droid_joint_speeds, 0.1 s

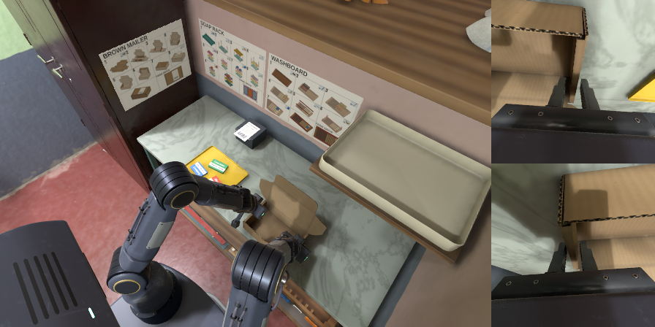R joints -42 50 -32 112 -109 8 128, 537 -96 846, 57 -3 -82, 2 100 -3, 22. L joints -35 45 -28 107 -32 11 43, 541 116 857, 46 0 -89, 1 100 0, 24. Torso joints 485. Base. Camera 125 -199 1845, 44 41 -80, 69 -73 0

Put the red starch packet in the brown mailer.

[0.26, -0.21, 0.64, 0.40, -0.83, 1.22, 0.76, 0.69, -0.16, -0.42, -0.04, 0.09, -0.05, 0.28, -0.07, 0.42, 0.006, 0.000, 0.000, 0.00]
